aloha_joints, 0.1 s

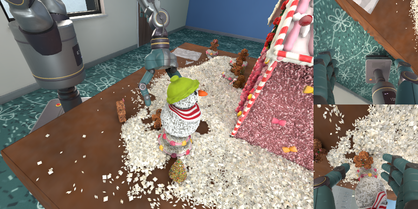R joints 1 48 -35 92 -30 28 -2, 685 -621 867, 4 -40 -92, 100 8 1, 114, tips 0 -72 232, 37 70 235, 0 71 235, -37 70 234. L joints -17 33 -25 91 -8 58 90, 715 267 1084, 0 0 -100, 0 -100 0, 202, tips 0 120 232, 37 -117 234, 0 -117 234, -37 -117 234. Torso joints 109. Camera 529 -1196 1307, 17 76 -62, 98 -17 6
[-0.300, 0.569, -0.433, 1.586, -0.143, 1.007, 1.578, 1.00, 0.000, 0.120, 0.232, 0.037, -0.117, 0.234, 0.000, -0.117, 0.234, -0.037, -0.117, 0.234, 0.019, 0.840, -0.609, 1.609, -0.519, 0.491, -0.035, 0.57, 0.000, -0.072, 0.232, 0.037, 0.070, 0.235, 0.000, 0.071, 0.235, -0.037, 0.070, 0.234, 0.109]

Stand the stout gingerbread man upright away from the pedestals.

[-0.301, 0.569, -0.434, 1.586, -0.144, 1.008, 1.579, 1.00, 0.000, 0.120, 0.232, 0.037, -0.117, 0.234, 0.000, -0.117, 0.234, -0.037, -0.117, 0.234, 0.101, 0.851, -0.567, 1.585, -0.476, 0.462, -0.044, 0.56, 0.000, -0.070, 0.232, 0.037, 0.069, 0.235, 0.000, 0.070, 0.235, -0.037, 0.068, 0.234, 0.109]
